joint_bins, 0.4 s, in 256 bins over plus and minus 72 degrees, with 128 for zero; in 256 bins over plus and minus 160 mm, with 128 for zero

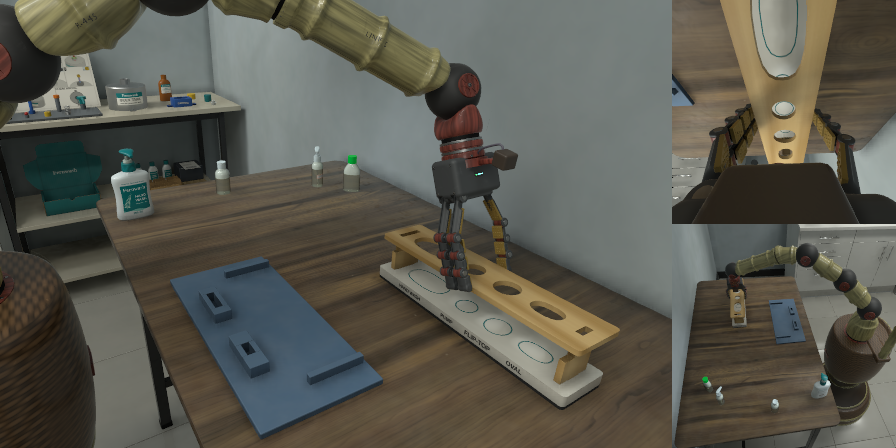R joints 21 48 4 64 -25 57 -98, 741 -384 96, 0 -38 -92, 100 -1 0, 87. Torso joints 84. Base. Camera 201 -801 465, 49 76 -41, 84 -53 2

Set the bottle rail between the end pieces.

129 128 129 129 131 126 125 152 128 128 128 128
